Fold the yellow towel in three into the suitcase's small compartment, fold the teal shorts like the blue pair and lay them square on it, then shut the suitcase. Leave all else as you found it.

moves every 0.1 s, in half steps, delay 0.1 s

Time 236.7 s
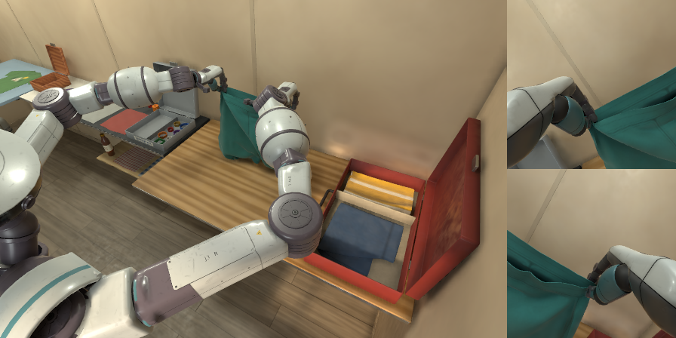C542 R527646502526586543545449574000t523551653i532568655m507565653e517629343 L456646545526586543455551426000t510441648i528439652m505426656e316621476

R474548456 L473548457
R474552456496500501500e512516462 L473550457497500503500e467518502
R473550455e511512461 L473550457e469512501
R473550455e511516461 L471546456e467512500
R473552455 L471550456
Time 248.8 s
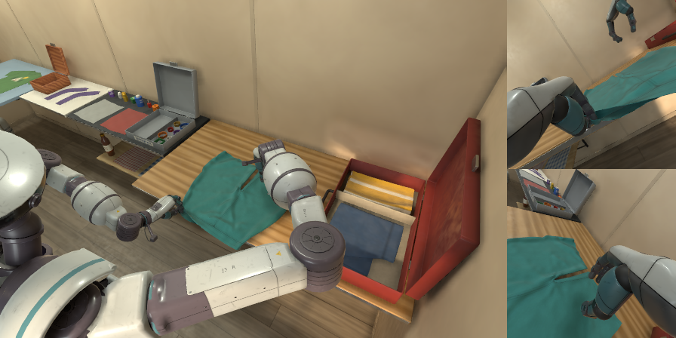C542 R496704478498600509485491598055t521520653i530596655m506596654e527637338 L403744457527585545456553428000t510441648i528439652m505426656e278675462

L523500490500508500500e517496507 B502491521
L525500489500508500500e517496507 B502491522
L526500490500510500500e515498505 B502490523
L526500490499510499500e515500505 B502490523
L525500489499510499500e517500504 B502490523
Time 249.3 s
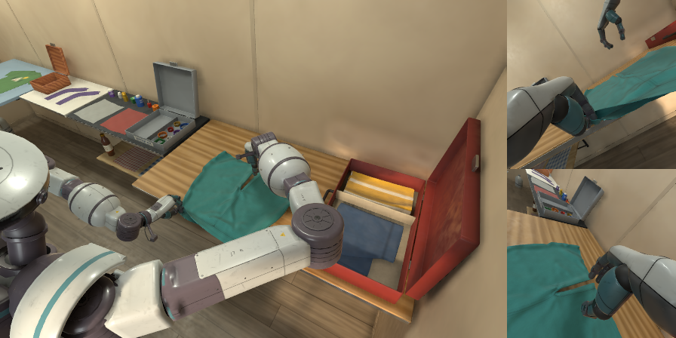C542 R486704489497600509476491597055t521520653i530596655m506596654e529637352 L403744457527585545456553428000t510441648i528439652m505426656e275675455

L526498487500510500500e517498507 B502490524
L528498489500510500500e517498507 B502490524
L526500490500510500500e515500505 B502490524
L525500492500508500500e515500505 B502490523
L525502489500508500500e517500507 B502490523
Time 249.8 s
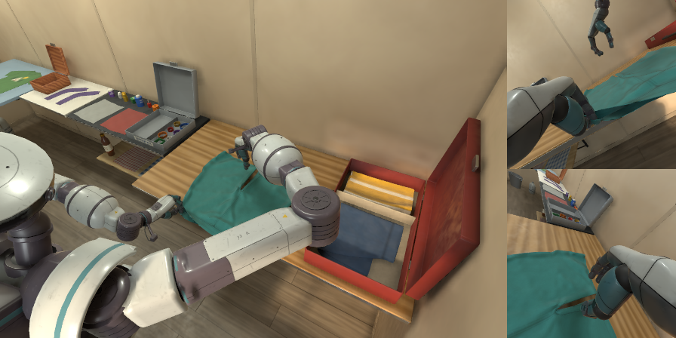C542 R475704499497600508467491594055t521520653i530596655m506596654e530637366 L403743457527585546456553428000t510441648i528439652m505426656e273675448

L525500489499508499500e514498506 B502491522
L522500491500508500500e514498506 B502491521
L520500493500508500500e511500506 B501491519
L520500490500508500500e510500505 B501492518
L520498490500508500500e510500505 B501493517
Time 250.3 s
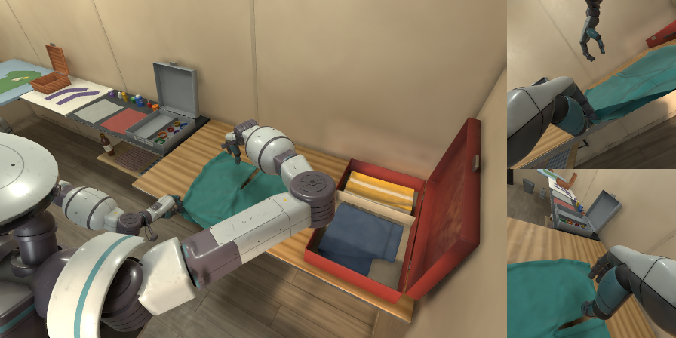C542 R466704506496600508460491591055t521520653i530596655m506596654e531637378 L403744457527585545456553427000t510441648i528439652m505426656e271675442

L517500493499506499500e510498505 B502493516
L513502494499506499500 B501494514
L513500496 B501495512
L512500495500504500500 B501496510
L509498495 B501496509
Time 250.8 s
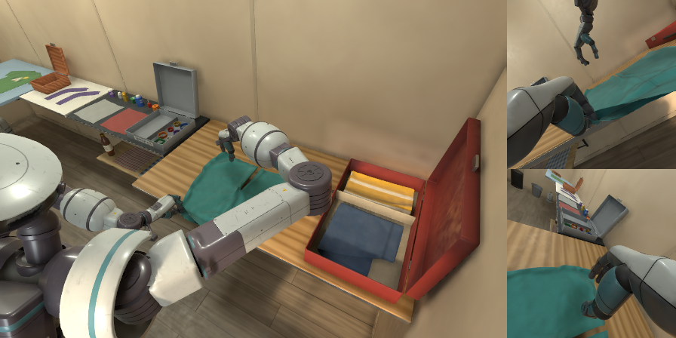C542 R458704511496600508455491589055t521520653i530596655m506596654e530637386 L403744457527585545456553427000t510441648i528439652m505426656e270675438

L506500498500502500500 B500497507
L504502499500502500500 B500498504
L501500499 B500499502
hold
L500500500
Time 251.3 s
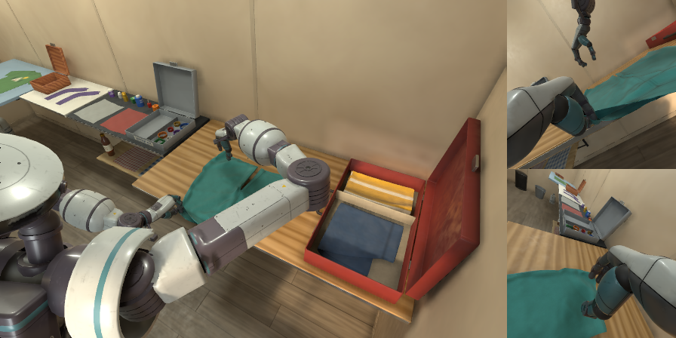C542 R456704513495600508454491588055t521520653i530596655m506596654e530637389 L403743457527585545456553427000t510441648i528439652m505426656e269675437

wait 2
L500498500
R497502511500498500500i500501500m500501500
R490508533499492499500
R483512547499488499500t500498500i500502500m500502500
R483514553499488499500
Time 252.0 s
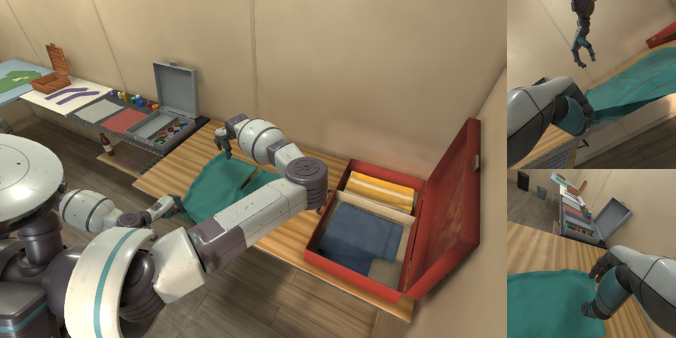C542 R454705518496600507449492586057t521519653i530597655m506597654e526639394 L403743456527585545456553427000t510441648i528439652m505426656e270675437

R484512552499488499500i500502500m500502500
R483512550499488499500e460510549
R483510550499488499500t500498500i500502500m500502500
R484510552499488499500m500501500
R484512552499490499500t500498500i500502500m500501500
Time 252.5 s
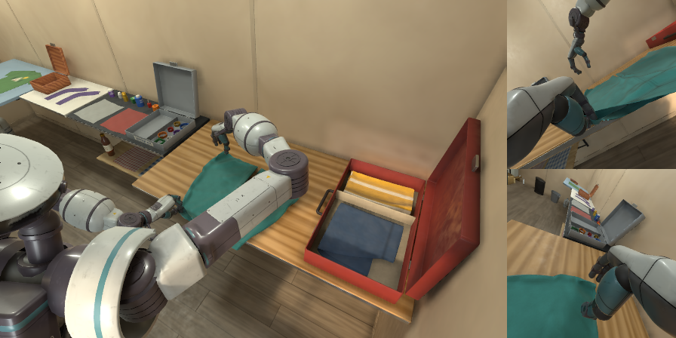C542 R449708531496600504440494580061t521517653i530599655m506599654e515643408 L403743457527585545456553427000t510441648i528439652m505426656e270675437

R484512552501490499500m500501500
R483516547501488499500t500498500i500502500m500502500
R485526540499490499500e451516541
R485528537497492497500t500498500i500502500m500502500
R485530537499492496500
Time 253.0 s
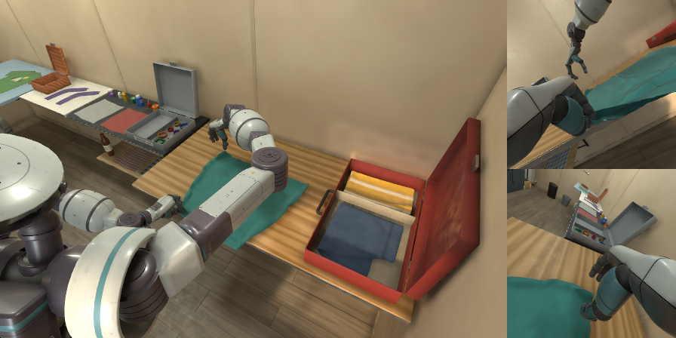C542 R445714544497600502432496573066t521515653i530602655m505602654e501649419 L403743457527585545456553427000t510441648i528439652m505426656e270675437

R485532537499490496500t501498500m500502500
R485532537499490496500
R484530536497492497500t500498500i500502500m500502500
R484530536497492497500
R488522529500494497500
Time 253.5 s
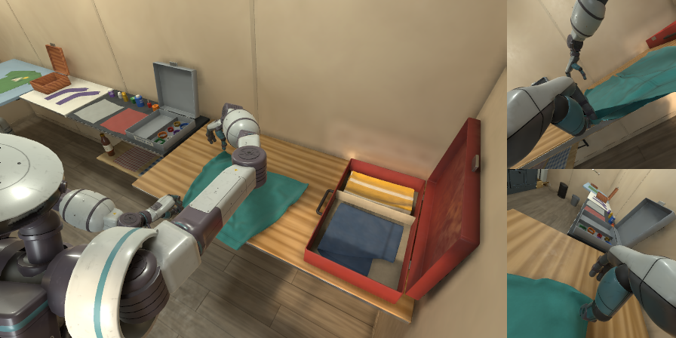C542 R441722553499600500426499567070t521513653i530603655m505604654e482656430 L403743457527585545456553427000t510441648i528439652m505426656e270675437

R494512514
R501502501
hold
hold
R499500501
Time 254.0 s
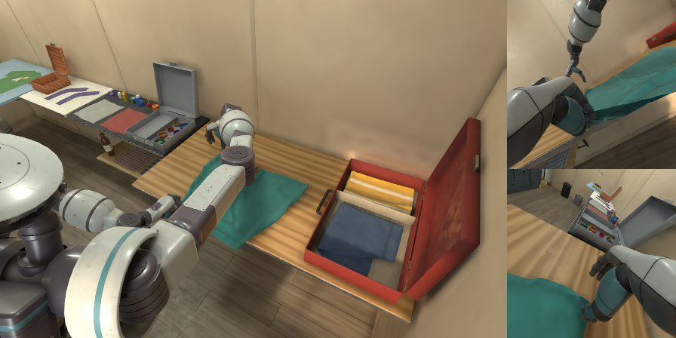C542 R440724556500600500425500566071t521512653i530604655m505604654e479657431 L403743456527585545456553427000t510441648i528439652m505426656e270675437

hold
hold
hold
hold
hold
